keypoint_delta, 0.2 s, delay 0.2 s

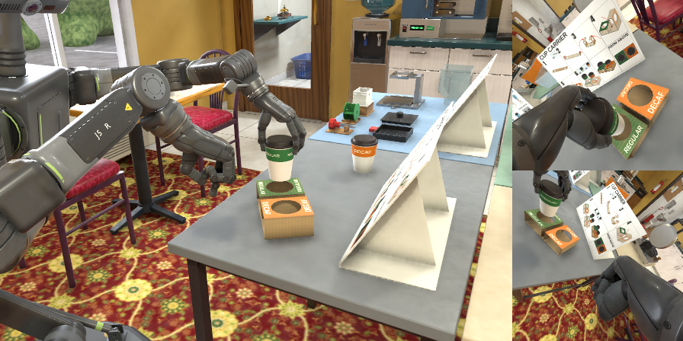R -91 354 731, 0 100 0, 95 0 32, 0, tips 21 44 81, 18 47 124, 6 43 75, -10 40 66, -22 39 60. L 43 398 1061, 1 100 -1, -94 1 35, 68, tips 15 -7 125, 21 -90 125, 4 -90 126, -12 -86 122, -27 -88 109. Base. Camera 566, -1 40 92, 100 4 0

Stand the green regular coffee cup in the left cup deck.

R500500500t500500500i500500500m500500500r500500500l500500500 L499533497515500499487500510t501482499i499514500m500507499r500500500l500500500 B500500500
